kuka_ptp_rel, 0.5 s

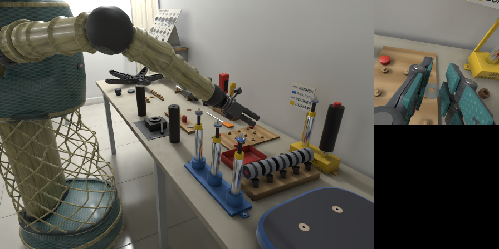R joints 102 32 50 92 19 28 101, 971 -104 122, 78 29 -55, 34 -94 -1, 23. Torso joints 601. Base. Camera 755 -1142 561, -6 91 -42, 100 6 0

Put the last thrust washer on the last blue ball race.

PTP_REL {A1 8.16, A2 7.07, A3 -3.54, A4 7.40, A5 6.29, A6 8.10, A7 0.20}
GRIP(21.0)
